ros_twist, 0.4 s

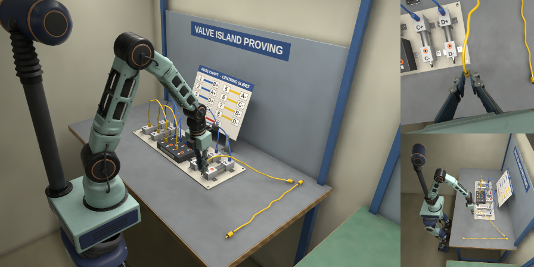R 455 -8 134, 17 1 -99, 8 -100 0, 16. Base. Camera -270 -838 899, 57 67 -48, 77 -64 2

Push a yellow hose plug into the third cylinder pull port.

twist: {linear: {x: 0.067, y: 0.168, z: 0.006}, angular: {x: 0.02, y: -0.50, z: -0.10}}
gripper: {position: 0.000}
cmd_vel: {linear: {x: 0.000, y: 0.000}, angular: {z: 0.000}}
